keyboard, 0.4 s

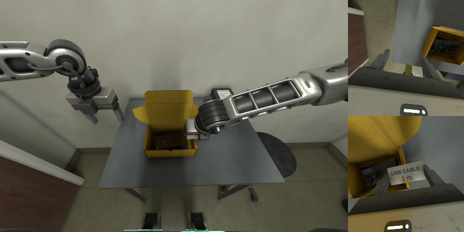R 95 405 271, 0 93 37, 100 -1 3, 86. L -231 311 261, 0 100 -1, 100 0 3, 83. Base. Head 0 48. Camera 1311, 0 74 67, 100 0 0

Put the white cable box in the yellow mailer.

R> a92 f12 w3 z10
